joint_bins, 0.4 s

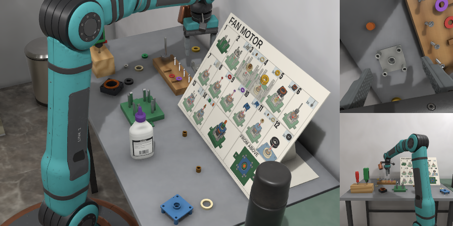R joints -12 7 99 0 74 -51, 703 140 92, 0 -1 -100, -90 44 0, 79. Camera -248 -828 889, 50 60 -62, 77 -64 0

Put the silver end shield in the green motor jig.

127 135 131 128 118 123 183
